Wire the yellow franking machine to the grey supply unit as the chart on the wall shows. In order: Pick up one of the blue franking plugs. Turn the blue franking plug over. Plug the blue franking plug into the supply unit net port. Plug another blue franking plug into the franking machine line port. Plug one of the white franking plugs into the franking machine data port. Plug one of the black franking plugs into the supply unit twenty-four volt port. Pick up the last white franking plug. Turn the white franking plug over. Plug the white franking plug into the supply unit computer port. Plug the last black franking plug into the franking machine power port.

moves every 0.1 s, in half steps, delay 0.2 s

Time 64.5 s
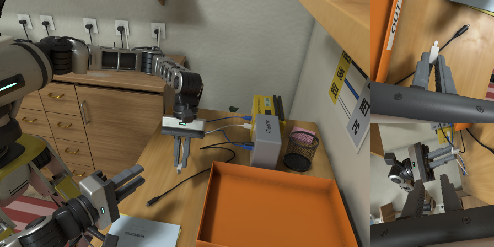C534 R480608361564500577500600500026e380617283 L500620383491589456402500521011e472582470

R559512575498476501500e590498566 L509472539500528500500
R547506570500488500500e569492552 L506482526500518500500e501486504
R532506554e543494540 L502492512500510500500
R519504536498500501500 L501498504
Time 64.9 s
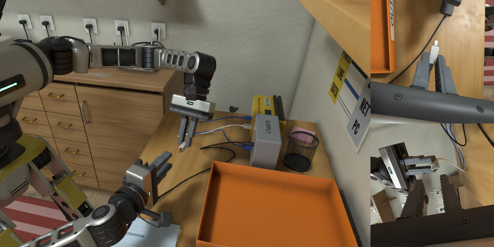C534 R493611378546500589500600500026e401621299 L502612392480589459410500543011e472578472

R511502517 L500500500
hold
hold
hold
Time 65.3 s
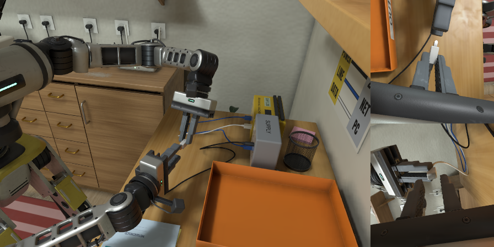C534 R498612385545501589499600499026e407619306 L502611393479589459411500546011e472577473

R506500513500502497500
R512498527
R514498530
R513500523
R506500513
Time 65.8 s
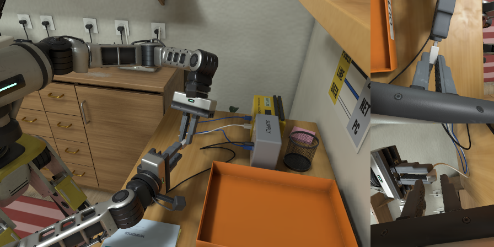C534 R499611387546500589500600500026e409620308 L502611393479589460411500546011e472577473

hold
R500500500
R502500499502500499474
R500500500
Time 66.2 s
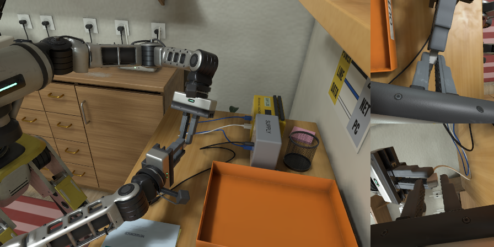C534 R500611391546500589500600500026e410619310 L502611393479589459411500546011e472577473

R498500501500500500500
hold
L500500500500500500515
hold
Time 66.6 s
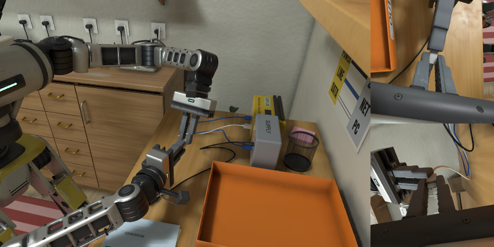C534 R500611390546500589501600500015e410620311 L502611393479589459411500546011e472577473

hold
hold
R502500499502500506500
R502500499520500538500 L500502500
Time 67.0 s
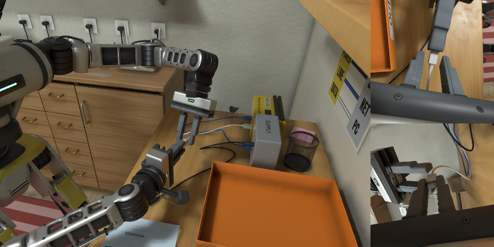C534 R500611391546500589501600500015e410620311 L502611393479589459411500546026e472577473

R500500500538500572500
R500500500547500588500e509482480 L500504500
R500500500548500593500
R502500499548500593500
